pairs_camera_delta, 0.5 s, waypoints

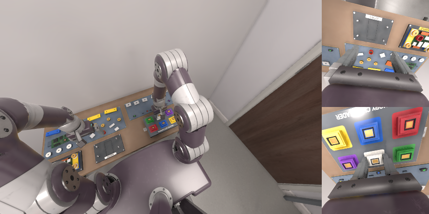R -11 59 800, 0 54 84, -90 36 -23, 44. L -366 159 587, 0 55 84, -90 36 -24, 94. Base. Camera 743, 0 -55 -84

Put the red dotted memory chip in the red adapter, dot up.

R: position x=+0 y=+0 z=-1 rotation rx=-0.4 ry=-0.3 rz=-0.4 grip=+6 | L: position x=+0 y=+1 z=+0 rotation rx=+0.0 ry=+0.2 rz=-0.1 | base forward=+0 left=+0 turn_left=+0.0
